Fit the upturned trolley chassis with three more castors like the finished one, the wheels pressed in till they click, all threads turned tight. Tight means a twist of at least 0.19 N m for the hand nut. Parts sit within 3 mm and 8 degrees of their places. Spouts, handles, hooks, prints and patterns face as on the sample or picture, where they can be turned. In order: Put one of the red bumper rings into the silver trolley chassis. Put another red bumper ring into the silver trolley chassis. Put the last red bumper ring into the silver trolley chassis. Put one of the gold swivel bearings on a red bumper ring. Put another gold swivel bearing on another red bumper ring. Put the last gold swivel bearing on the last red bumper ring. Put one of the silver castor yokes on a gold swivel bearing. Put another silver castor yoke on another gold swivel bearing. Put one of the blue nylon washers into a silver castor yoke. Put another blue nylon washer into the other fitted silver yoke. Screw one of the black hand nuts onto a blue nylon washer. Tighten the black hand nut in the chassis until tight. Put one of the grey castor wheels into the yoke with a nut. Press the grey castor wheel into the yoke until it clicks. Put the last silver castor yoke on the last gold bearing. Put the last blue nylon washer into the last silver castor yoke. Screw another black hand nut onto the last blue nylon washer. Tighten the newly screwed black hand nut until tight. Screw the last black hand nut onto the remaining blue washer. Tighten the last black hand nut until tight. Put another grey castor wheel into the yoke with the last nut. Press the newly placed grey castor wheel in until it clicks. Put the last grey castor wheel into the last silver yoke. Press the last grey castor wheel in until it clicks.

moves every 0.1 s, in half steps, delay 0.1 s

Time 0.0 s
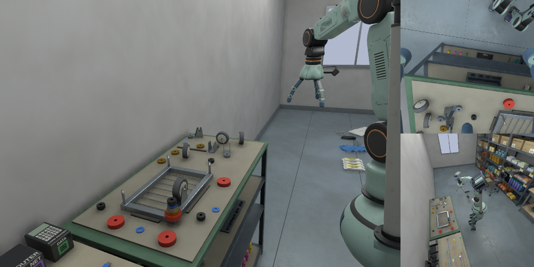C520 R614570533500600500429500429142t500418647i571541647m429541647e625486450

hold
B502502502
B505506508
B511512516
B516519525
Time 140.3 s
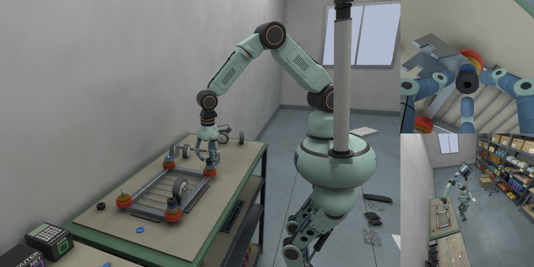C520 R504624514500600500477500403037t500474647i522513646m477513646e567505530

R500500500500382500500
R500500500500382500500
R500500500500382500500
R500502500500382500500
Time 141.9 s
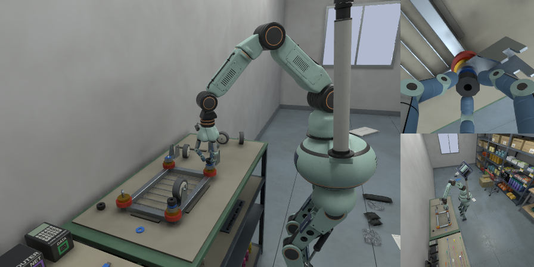C520 R503625514500600500600500502030t500479647i520512647m480512647e567505529

R500500500500512500500t500506498i493496497m507496497
R500500500500550500500t500511496i488493494m512493494
R500500500500588500500t500514494i484492492m515491492
R500500500500606500500i484492492m514490492
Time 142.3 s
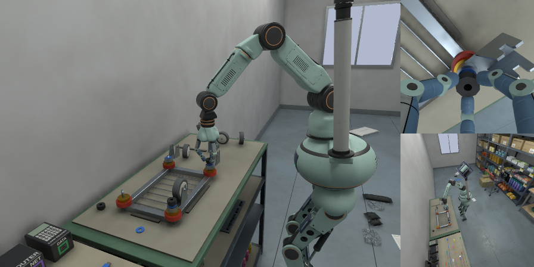C520 R503625514500600500599500485027t500480647i519510647m481511647e567505529

R500500500500610500500
R501500499500612500500t500512495
R501500499500612500500
R500500500500610500500
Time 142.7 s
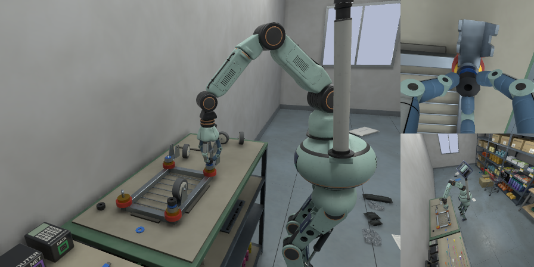C520 R504625514500600500557500418026t500480646i519510646m482511646e567505530

R499500499500610500500
R499500499500612500500
R499500499500612500500
R499500499500612500500
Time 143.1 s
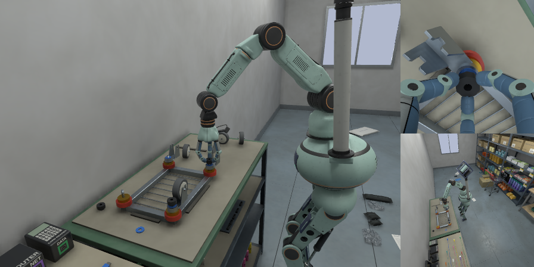C520 R504625514500600500479500402026t500480647i519510646m482511646e567505530

R499500499500612500500
R499500499500610500500
R499500499500610500500
R497500500500610500500
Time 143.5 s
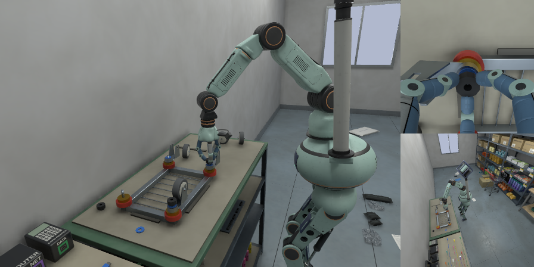C520 R504625514500600500413500450026t500480647i519510646m482511646e567505530

R497500500500610500500
R497500500500612500500i484494492m513490493
R497500500500612500500
R497500500503610500500
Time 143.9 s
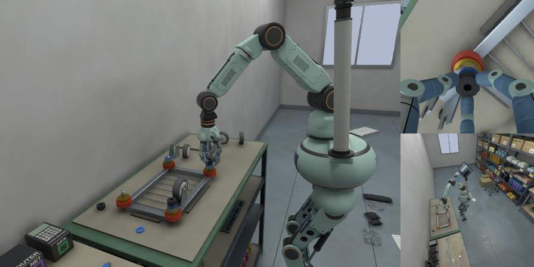C520 R504625514500600500405500531026t500480647i518510646m482510646e567505530

R499500501503610500500
R499500501500612500500t500513494i486493493m514491493
R499500501500612500500
R499500501501610501500
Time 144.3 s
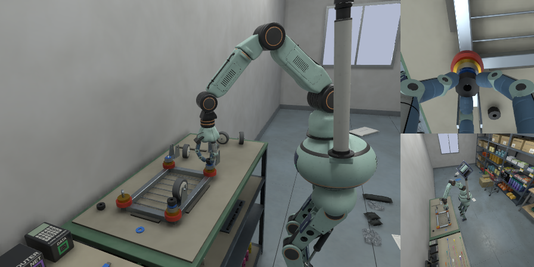C520 R504625514500600500459500591026t500480647i518511646m481510646e566506530

R501500501501612501500
R501500501500610500500
R499500501500612500500
R500500500501610499500
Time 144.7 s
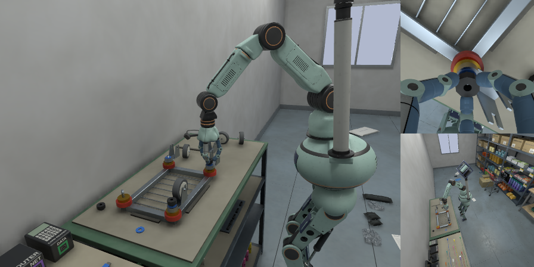C520 R504626514500600500539500592026t500480647i518510646m481510646e567505530

R500500500501604499500
R501500501500564500500
R501498501501524501500
hold
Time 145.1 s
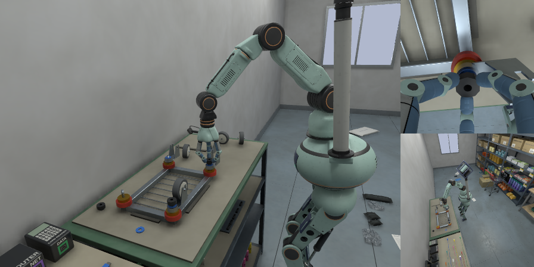C520 R503626514500600499589500547026t500480646i518511646m481510646e566506530

Ri487492493
Rt500509496i490493495m511493495
Rt500503499i496498499m504498499
R500496500500498500500t500499500i501501500m499501500
R500494500500490500500t500497500i503502500m497502500
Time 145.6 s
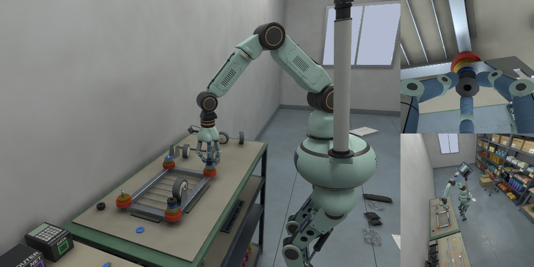C520 R504625514500600500589500545027t500479647i519511646m480510647e567505530

R500492500500474500500t500496500i504502500m496502500
R500492500500436500500i503502500
R500496500500400500500t500497500i501501500m499501500
R500500500499386499500i501500500
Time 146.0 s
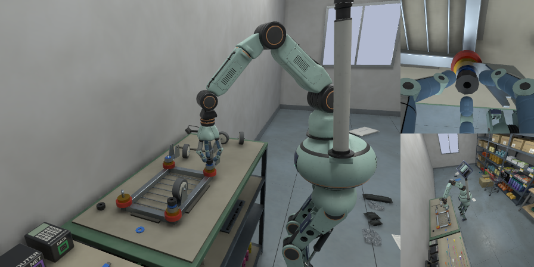C520 R504624514500600500568500573036t500475647i522513646m477513647e567505530

R500500500499382499500
R500500500500380500500
R500500500500382500500
R500500500500382500500
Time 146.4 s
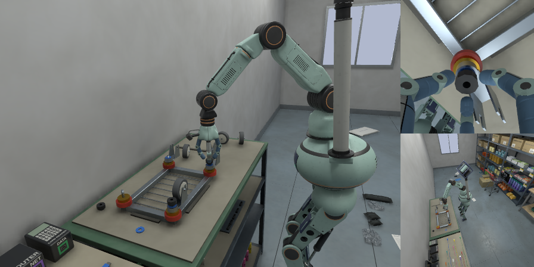C520 R504624514500600500487500599037t500474647i523513646m477513647e567505530

R500500500500382500500
R500500500499382499500
R500500500499380499500
R500500500500382500500
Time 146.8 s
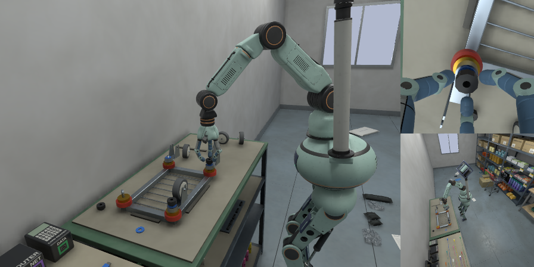C520 R503624514500600500415500553037t500474647i523513647m477513647e567505530

R500500500499382501500
R500500500499382499500
R500500500500380500500
R500500500500380500500
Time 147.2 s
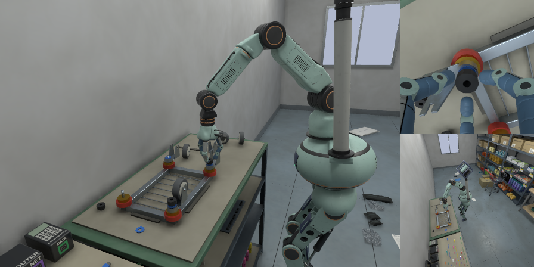C520 R503624514500600500405500467037t500474647i523513647m477513647e567505530

R500500500500382500500
R500500500500384500500
R500500500500382500500
R500500500499382499500
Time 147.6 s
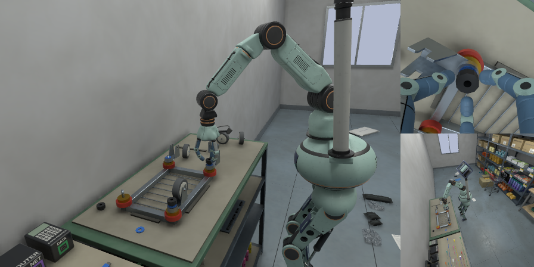C520 R504624514500600500465500406037t500474647i523513647m477513647e567505530

R500500500499380499500
R500500500500380500500
R500500500500382500500
R500500500500382500500
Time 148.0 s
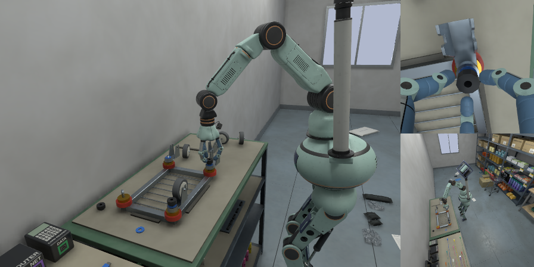C520 R503624514500600500551500414037t500474647i523513647m477513647e567505530

R500502500499382501500
R500506500499382501500
R500510500500388500500
R500508500500430500500
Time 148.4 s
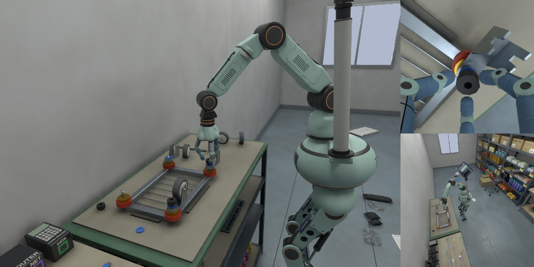C520 R504625514500600500599500484037t500474647i523513647m477513647e567505530

R500502500500476500500
hold
hold
R500500500500504500500t500506500i496498500m505498500
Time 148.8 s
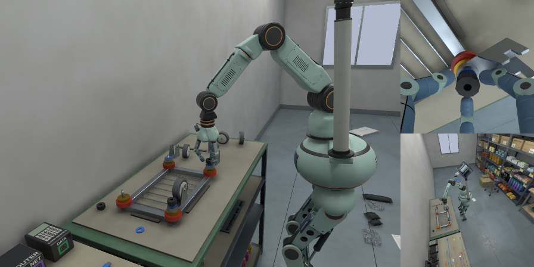C520 R504625514500600500600500505037t500474647i523513647m477513647e567506530

R500500500500506500500
R500500500500506500500t500506500i496498500m505497500
R500500500500504500500i496498500m501499500
R500500500500504500500t500504499i496498499m505497498
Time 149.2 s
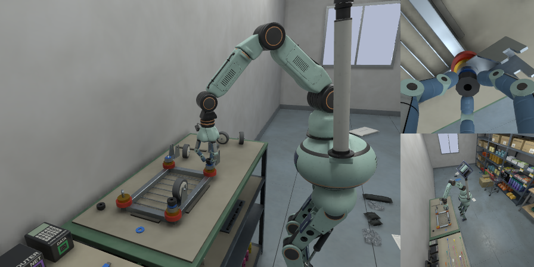C520 R504625514500600500600500501029t500479647i520511647m480512647e567506530

R500502500500512500500t500508496i491495495m511494494
R500502500500550500500t500509496i489494495m512493494
R500500500500588500500i489495495
R500500500500608500500
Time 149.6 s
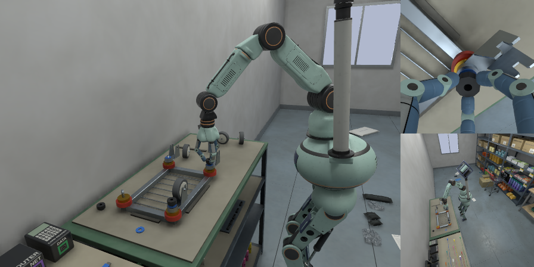C520 R503626514500600500597500476026t500480647i519510646m482512646e566506530

R500500500500612500500t500509496i488494494m511492494
R500500500500610500500t500511495i486494493m513491493
R500500500500610500500t500512495i484493493m514490493
R500500500501610499500
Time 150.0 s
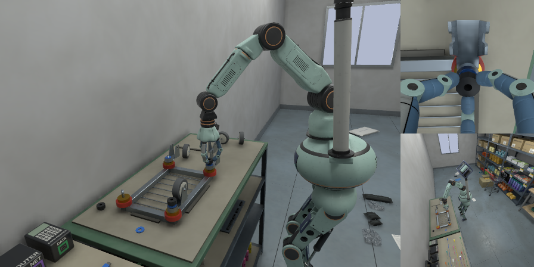C520 R504626514500600500548500412026t500480646i519510646m482511646e566506530

R499500499501610499500
R499500499500610500500
R499500499500610500500
R499500499500610500500
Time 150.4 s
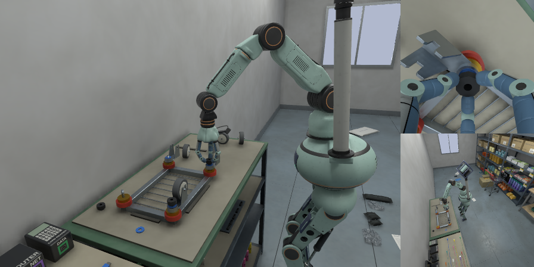C520 R504626514500600500467500405026t500480647i519510646m482511646e566506530

R499500499501610501500
R499500499501612501500
R499500499500612500500
R497500500500610500500
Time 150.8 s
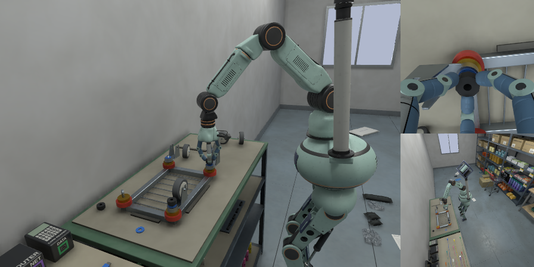C520 R504626514500600500408500460026t500480647i519510646m482511646e566506529

R497500500500610500500
R497500500500610500500
R499500501500610500500
R499500501501610501500t500512494i485495493m513490493
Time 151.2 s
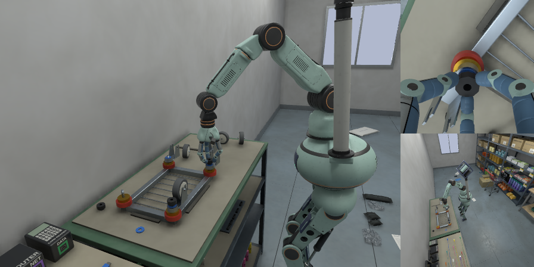C520 R504626514501600500408501540026t500480647i519510646m482510646e566506529

R499500501501612501500
R499500501500612500500
R499500501500610500500
R500500500500612500500
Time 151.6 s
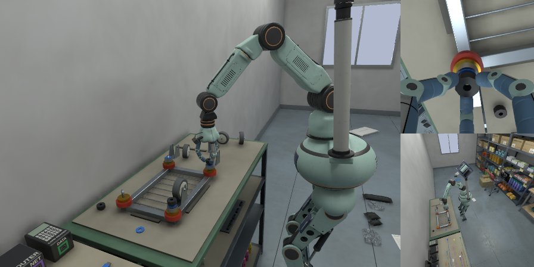C520 R504626514500600500468500595026t500479646i518510646m481510646e566506530

R500500500500612500500
R500500500501612499500
R500500500503610500500
R500500500501610501500
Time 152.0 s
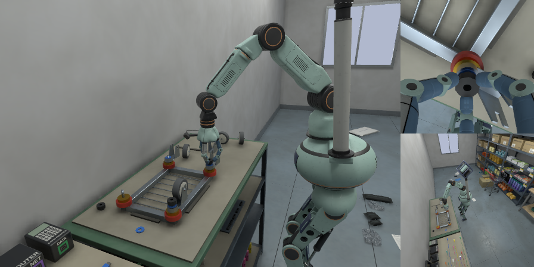C520 R504626514500600500549500587026t500480646i518510646m481510646e566506530

R500500500500604500500
R500500500500564500500i486493493m515491493
R500500500500522500500
hold
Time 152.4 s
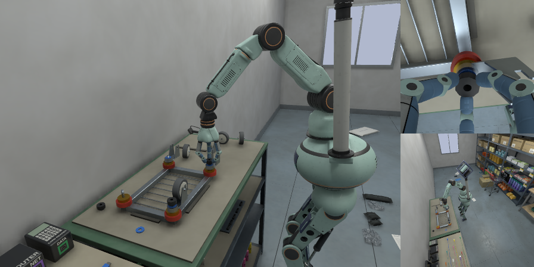C520 R504626514500600500589500545026t500480646i518510646m481510647e566506530

Rt500510496i488494495m512492494
Rt500506498i493497497m507495497
R500498500t500502499i497499499m503498499
R500496500500498500500t500499500i501500500m499500500
R500492500500490500500t500497500i502501500m498501500
R500490500500474500500t500496500i503502500m497502500
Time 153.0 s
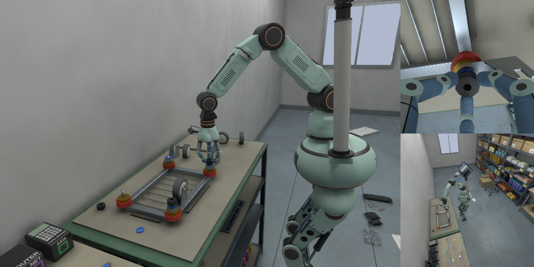C520 R504626514500600500589500545028t500478647i519511646m480511647e566506530

R500492500500436500500
R500496500500400500500
R500498500500386500500t500499500
R500500500500384500500
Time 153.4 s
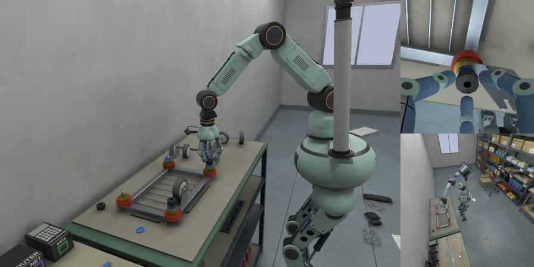C520 R503624514500600500560500580035t500475647i522513646m477513647e567505530

R500500500500382500500
R500500500499382499500i501501500
R500500500499382499500
R500500500500382500500
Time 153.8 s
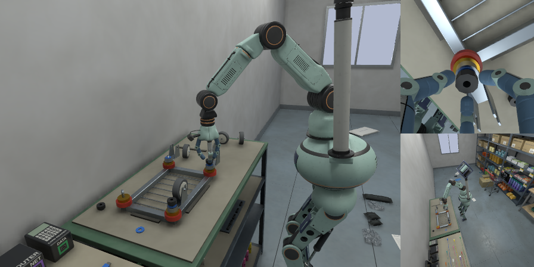C520 R504624514500600500476500597036t500474647i522513647m477513647e567505530

R500500500499380501500
R500500500499382499500
R501500501500384500500
R500500500500382500500
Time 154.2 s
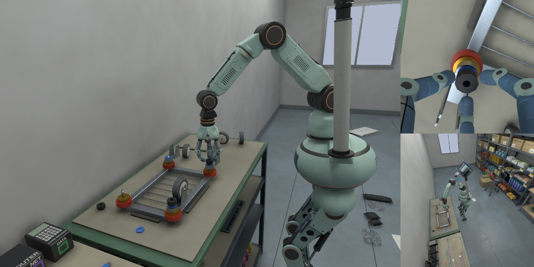C520 R504624514500600500410500543037t500474647i523514647m477513647e567505530

R500500500500380500500
R500500500499380499500
R500500500499384499500
R500500500500384500500
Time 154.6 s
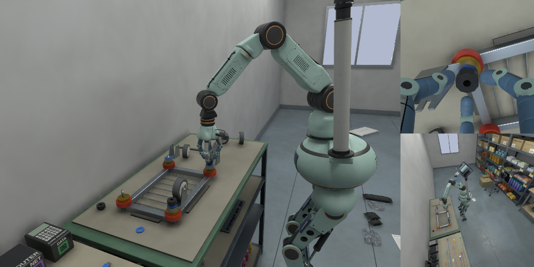C520 R504624514500600500410500457037t500474647i523514647m477513647e567505530

R500500500500380500500
R500500500500380500500
R500500500500382500500
R500500500500382500500
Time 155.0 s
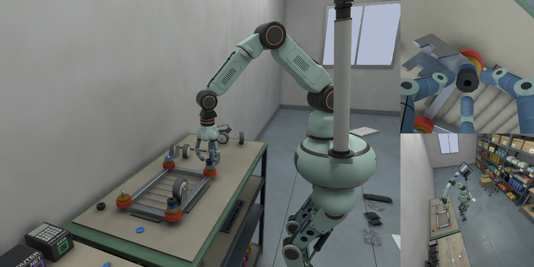C520 R504624514500600500476500403037t500474647i523514647m477513647e567505530

R500500500499382499500
R500500500499382499500
R500502500499384501500
R500502500499382501500
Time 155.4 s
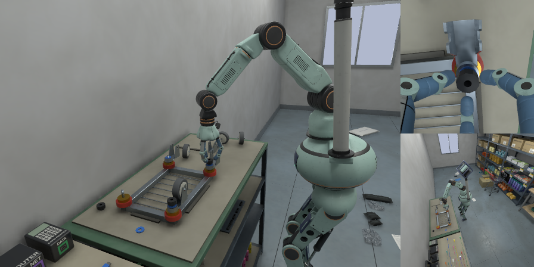C520 R504624514501600500559500419037t500474647i523514647m477513647e567505530

R500506500500380500500
R500510500500388500500
R500508500500432500500
R500502500500476500500
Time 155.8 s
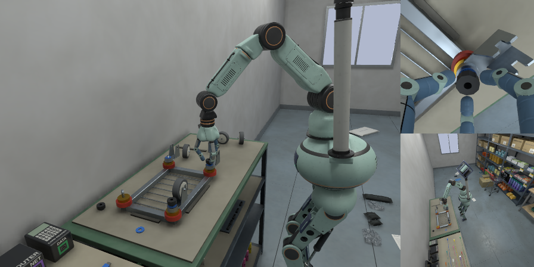C520 R504625514500600500600500493037t500474647i523514647m477513647e567506530

hold
hold
R500500500500504500500t500505500i496497500m505497500
R500500500500506500500
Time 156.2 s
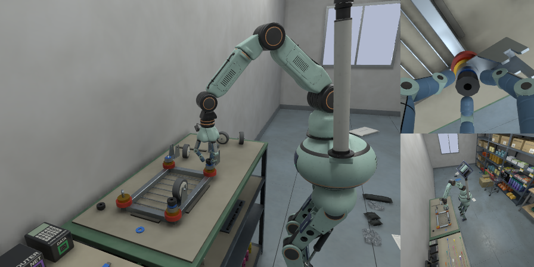C520 R504625514500600500600500504037t500474647i523514647m477513647e566506529

R500500500500506500500t500505500i496497500m505497500
Rt500505500i496498500m501500499
R500500500500504500500t500503499i496498499m505497498
R500502500500512500500t500507496i490495495m511494494
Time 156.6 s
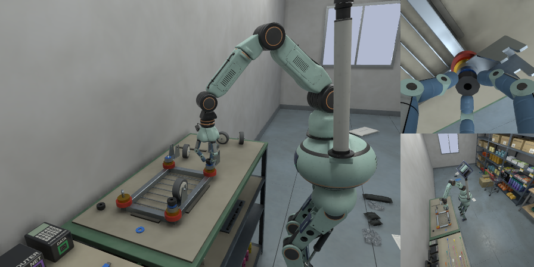C520 R504625514500600500600500500029t500479647i520511647m480511648e566506529

R500502500500548500500t500508496i489494494m513492494
R500500500500588500500
R500500500500608500500
R500500500500612500500t500508497i488495495
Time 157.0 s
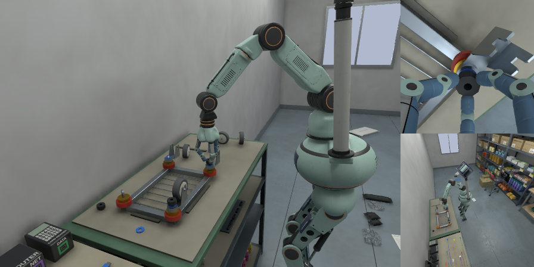C520 R504626514500600500594500466026t500480646i519510646m482511646e566506530

R500500500500610500500t500510496i487495494m512491494
R500500500501610499500t500511495i485494493m514490493
R500500500501612499500i484494493
R500500500501610501500
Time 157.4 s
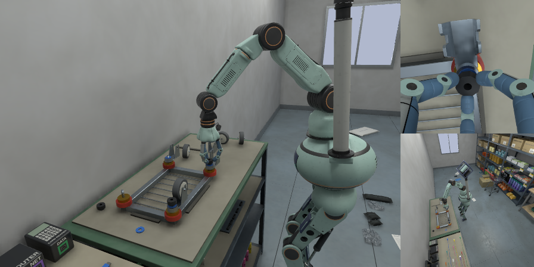C520 R504626514500600500538500408026t500480646i519510646m482511646e566506530

R500500500501610501500
R500500500500610500500
R499500499500612500500
R499500499500612500500
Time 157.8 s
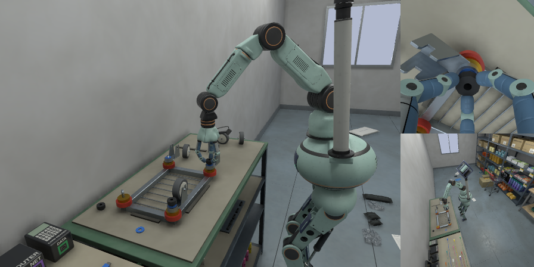C520 R504626514500600500459500409026t500480646i519510646m482510646e566506530

R499500499500610500500
R500500500500610500500
R500500500500612500500
R499500499500610500500
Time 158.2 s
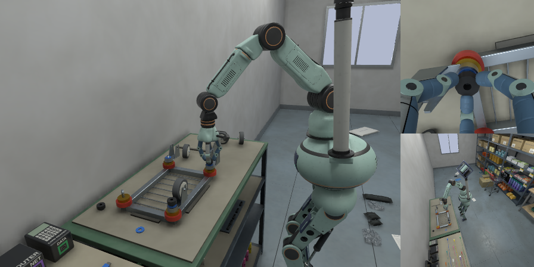C520 R504626514500600500405500470026t500479646i519510646m482510646e566506529

R499500499500612500500
R499500501500612500500
R499500501500610500500
R500500500500610500500
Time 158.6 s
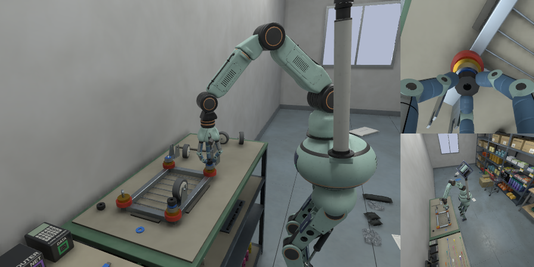C520 R504626514500600500413500550026t500479646i518510646m482510647e566506529

R500500500500612500500
R500500500500612500500
R499500501501610499500
R499500501501612499500
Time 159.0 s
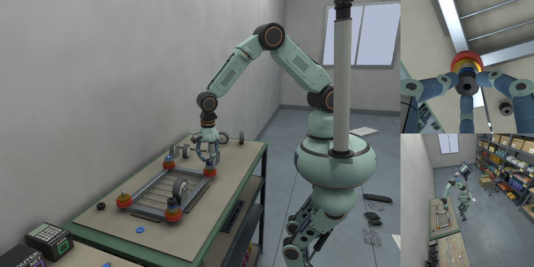C520 R504626514500600500478500597026t500479646i518510646m482510647e566506530

R500500500501612501500
R500500500501612501500
R500500500500610500500
R500500500500604500500
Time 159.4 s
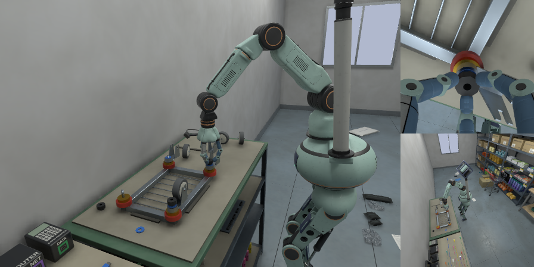C520 R504626514500600500557500582026t500479646i518510646m481510647e566506529

R500500500500566500500
R500500500500524500500
Rt500510496i488495495m512491494
Rt500508497i490496496m510493495
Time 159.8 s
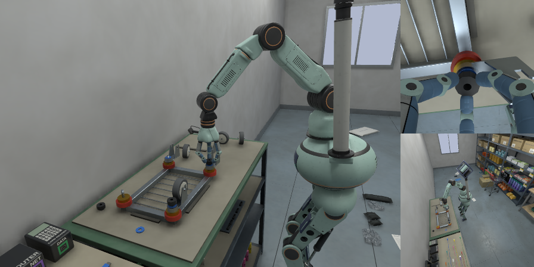C520 R504626514500600499589500545026t500479646i518510646m482510647e566506530

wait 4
R500498500t500504498i495498498m505497498
R500496500500498500500t500499500i501500500m499500500
R500492500500488500500t500498500i502501500m498501500
R500488500500474500500t500496500i503502500m497502500
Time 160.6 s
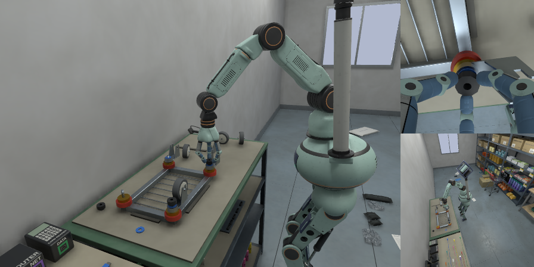C520 R504626514500600500588500547029t500478647i520511647m480510647e566506530

R500490500500438500500i503502500
R500496500500402500500m497502500
R500500500500386500500t500499500i501501500m499501500
R500500500500386500500t500499500
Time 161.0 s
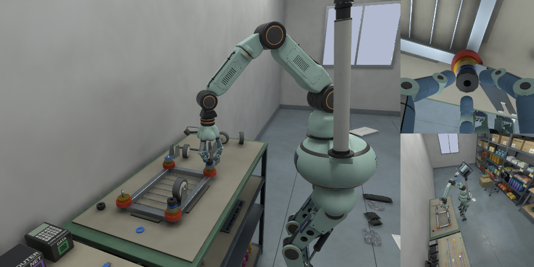C520 R504624514500600500552500586036t500474646i523513647m477512647e567505530

R500500500500384500500m500501500
R500500500500384500500
R500500500500382500500
R500500500499384499500
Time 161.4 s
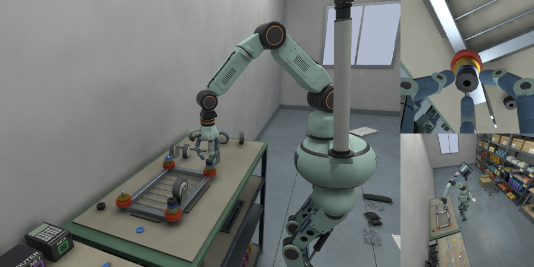C520 R504624514500600500468500595037t500474646i523513646m477513647e567505530

R500500500499384499500
R500500500500386500500
R500500500500384500500
R500500500499384499500
